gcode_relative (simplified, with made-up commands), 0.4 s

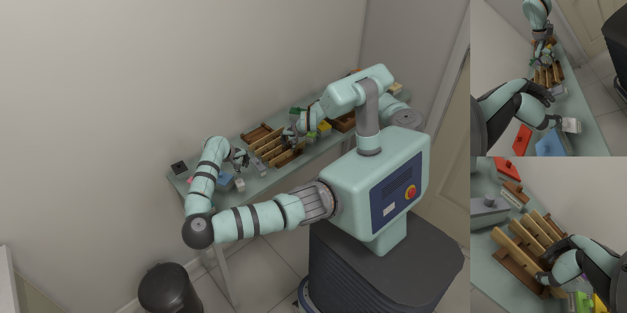R 461 -22 67, 0 0 -100, 100 0 0, 26, tips 13 20 104, 20 59 105, 5 59 105. L 426 237 141, 0 -1 -100, -36 93 0, 26, tips 12 -20 105, 20 -59 105, 5 -58 106. Base. Camera -304 648 978, 65 -35 -68, -57 -81 -13

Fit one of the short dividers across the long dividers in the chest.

T1 G91 G1 X0.2 Y-0.3 Z-7.1 A0.0 B0.0 C0.0 S18.8
T1 M100 (thumb) -0.2 4.0 0.0
T1 M100 (index) 0.0 -4.1 0.0
T1 M100 (middle) 0.0 -4.1 0.0
T2 G91 G1 X-0.4 Y-0.5 Z0.3 A0.0 B0.0 C0.0 S25.5
